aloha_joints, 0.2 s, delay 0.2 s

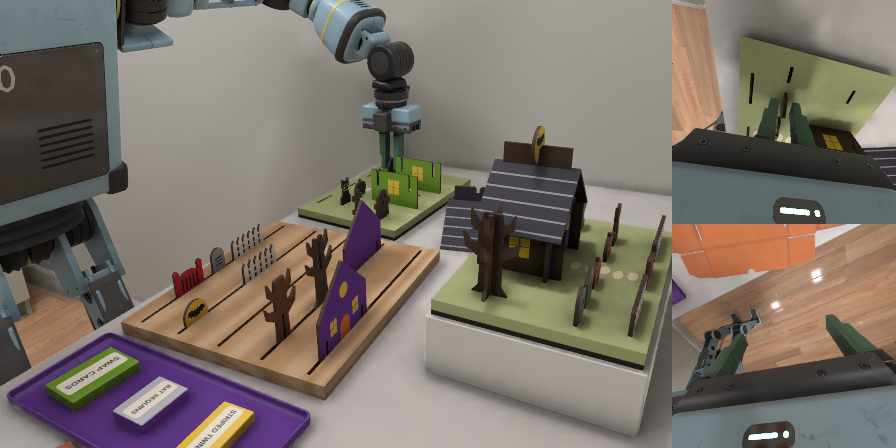R joints 68 102 -48 119 -81 90 -160, 311 -507 1057, 0 0 -100, 0 -100 0, 110. L joints 85 96 -98 95 90 -60 95, 296 618 852, 0 -1 -100, 100 10 0, 18. Torso joints 475. Base. Camera 1026 -334 1235, -63 67 -40, 74 67 -5
[1.477, 1.677, -1.705, 1.665, 1.573, -1.042, 1.651, 0.16, 1.189, 1.786, -0.833, 2.077, -1.420, 1.565, -2.800, 1.00, 0.475, 0.000, 0.000, 0.000]

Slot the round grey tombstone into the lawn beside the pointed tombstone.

[1.580, 1.744, -1.635, 1.856, 1.528, -1.219, 1.538, 0.20, 1.189, 1.785, -0.833, 2.076, -1.420, 1.566, -2.800, 1.00, 0.475, 0.000, 0.000, 0.000]
